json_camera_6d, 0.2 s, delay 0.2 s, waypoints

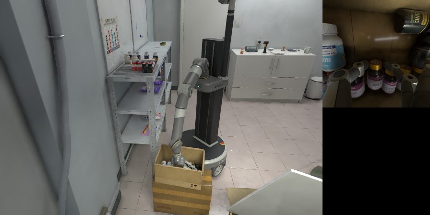R 150 516 1550, 16 89 42, 95 -3 -30, 40, tips 0 -33 176, 30 125 157, 0 30 178, -30 125 157. Base. Camera 1577, -3 -89 -46
{"arm": {"position": [0.150, 0.516, 1.550], "rotation": [0.251, -0.447, 0.859, 0.954, -0.033, -0.296], "gripper": 0.040, "thumb": [0.000, -0.033, 0.176], "index": [0.030, 0.125, 0.157], "middle": [0.000, 0.030, 0.178], "ring": [-0.030, 0.125, 0.157]}, "base": [0.000, 0.000, 0.000]}

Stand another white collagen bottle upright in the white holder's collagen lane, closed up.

{"arm": {"position": [0.150, 0.516, 1.550], "rotation": [0.260, -0.443, 0.858, 0.952, -0.028, -0.303], "gripper": 0.031, "thumb": [0.000, -0.028, 0.176], "index": [0.030, 0.126, 0.156], "middle": [0.000, 0.025, 0.178], "ring": [-0.030, 0.123, 0.158]}, "base": [0.000, 0.000, -0.001]}
